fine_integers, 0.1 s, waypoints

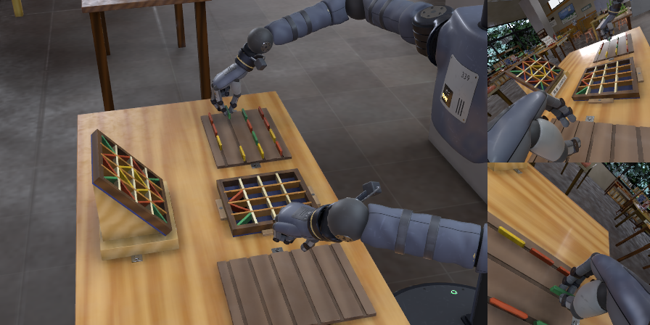R 557 -491 41, 0 0 -100, 100 -4 0, 1, tips 15 38 124, 24 53 126, 6 54 125, -9 40 62, -21 39 56. L 541 202 93, -1 -34 -94, -58 77 -27, 24, tips 15 -27 124, 24 -66 125, 6 -66 126, -10 -40 66, -21 -39 60. Base. Camera 832 1222 929, -16 -84 -53, -98 20 -3
55662,-49121,4076,-22638,-21761,36,81,1514,3789,12382,2364,5295,12590,600,5444,12463,-948,4035,6215,-2077,3918,5620,54125,20240,9267,9034,-28513,4925,2384,1507,-2718,12426,2382,-6598,12502,649,-6606,12570,-967,-3997,6571,-2136,-3924,5968,0,0,0

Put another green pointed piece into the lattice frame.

56651,-44501,6138,-21189,-23230,-28,0,1727,5386,11762,2162,4321,12223,561,4774,12140,-949,4036,5947,-2075,3964,5323,54029,20235,9208,8962,-28534,4887,2375,1496,-2771,12424,2380,-6605,12500,646,-6590,12577,-971,-3988,6565,-2116,-3926,5979,-2,0,-2
